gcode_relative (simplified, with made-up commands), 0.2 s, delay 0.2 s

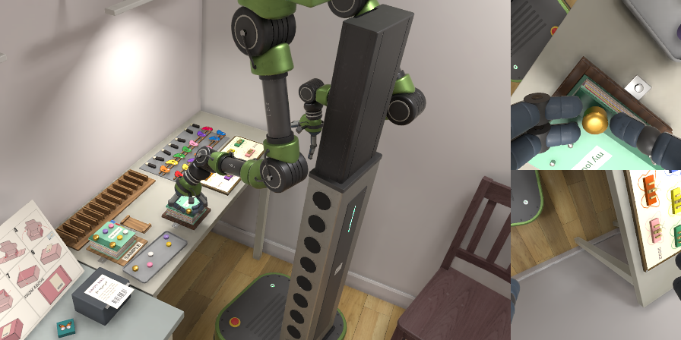R 189 -221 189, 41 0 -91, 91 0 41, 126, tips 0 -75 146, 12 74 147, -12 74 147. L 311 245 54, -1 -1 -100, 68 74 -1, 20, tips 0 19 129, 12 -18 130, -12 -18 131. Base. Camera -586 1140 1179, 47 -66 -59, -78 -62 8

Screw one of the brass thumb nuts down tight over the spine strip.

T2 G91 G1 X-0.4 Y-0.2 Z0.3 A0.0 B0.3 C22.5 S20.8
